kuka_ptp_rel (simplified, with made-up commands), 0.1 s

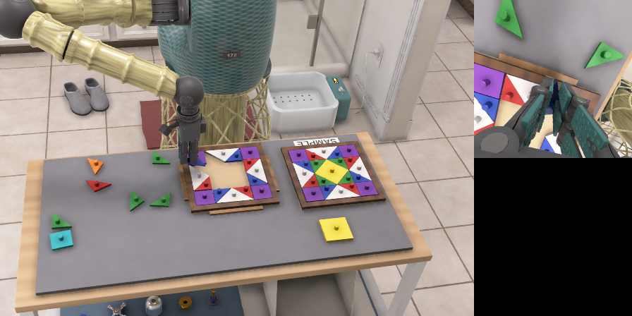R joints 121 51 55 134 96 70 -18, 532 -182 928, 0 0 -100, -100 -5 0, 12. Torso joints 615. Base. Camera 1800 -341 2124, -71 17 -68, 18 98 6

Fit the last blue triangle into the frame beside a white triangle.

PTP_REL {A1 0.06, A2 -0.98, A3 -0.10, A4 0.13, A5 0.05, A6 -0.26, A7 5.53}
GRIP(0.0)
